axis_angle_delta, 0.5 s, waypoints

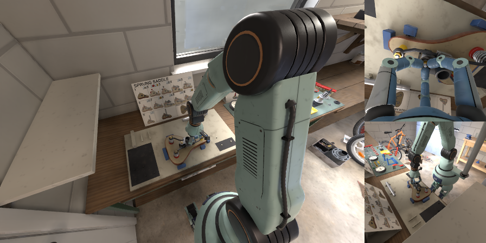R 367 -15 93, 0 0 -100, 22 98 0, 9, tips 0 -13 133, 11 7 133, -10 6 133. Base. Head -22 51. Camera 43 182 709, 59 -23 -77, -37 -93 0

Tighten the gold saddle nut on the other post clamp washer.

position: 0.0 0.1 -0.1; rotation: 0.00 0.00 1.00 29.7; gripper: 1.7; thumb: 0.0 -0.4 0.0; index: 0.3 0.2 0.0; middle: -0.3 0.2 0.0
head: 0.1 0.0
